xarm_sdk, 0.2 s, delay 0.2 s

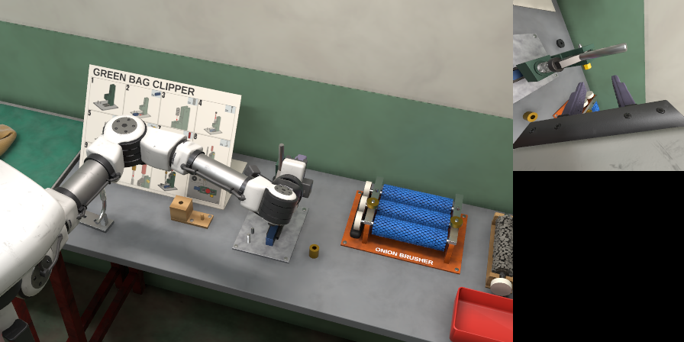R 837 -232 220, 86 30 -40, 40 8 91, 48. Base. Camera -159 -794 1291, 60 41 -69, 57 -82 1
arm.set_servo_cartesian([836.6, -231.8, 220.5, 113.8, -2.8, 107.9])
arm.set_gripper_position(368)
base.move(0.0, 0.0, 0.0)

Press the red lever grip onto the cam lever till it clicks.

arm.set_servo_cartesian([796.6, -158.8, 295.3, 124.9, -20.6, 101.0])
